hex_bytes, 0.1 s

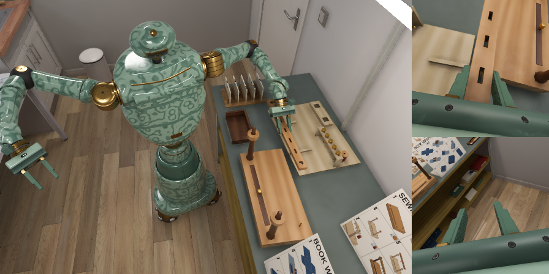R -562 781 447, 63 53 -57, -67 0 -74, 46. L 336 1033 839, 14 69 -71, -98 1 -19, 36. Base. Camera 1173, -3 79 62, 100 4 0

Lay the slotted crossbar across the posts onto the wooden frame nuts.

80080080080080080093F90B87D7EE7F38057FFC65800800800
